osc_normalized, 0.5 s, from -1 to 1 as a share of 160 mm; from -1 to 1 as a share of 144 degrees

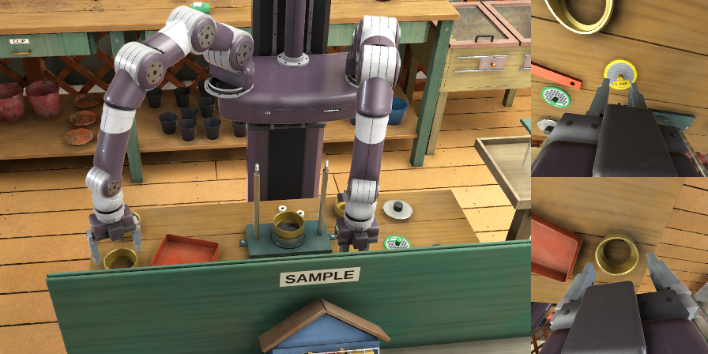R 369 -494 64, 0 0 -100, 35 -94 0, 94. L 449 85 62, 0 0 -100, 1 -100 0, 36. Base. Camera 1502 -272 1168, -78 10 -62, 11 99 2

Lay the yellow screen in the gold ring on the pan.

[-0.002, 0.000, -0.001, 0.000, 0.000, 0.000, -1.00, -0.009, -0.011, -0.110, 0.000, 0.000, 0.000, 0.24, 0.000, 0.000, 0.000]
